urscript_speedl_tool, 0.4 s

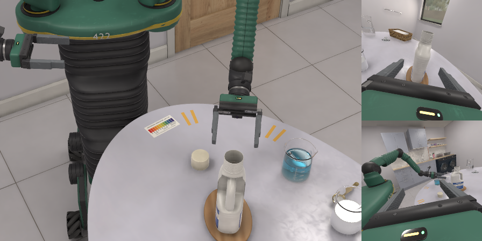R -351 1026 1391, 100 7 3, 3 -2 -100, 110. L 156 1182 1174, -12 29 -95, -99 0 13, 110. Base. Camera 1373, 0 68 73, 100 0 0

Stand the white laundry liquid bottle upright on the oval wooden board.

halt
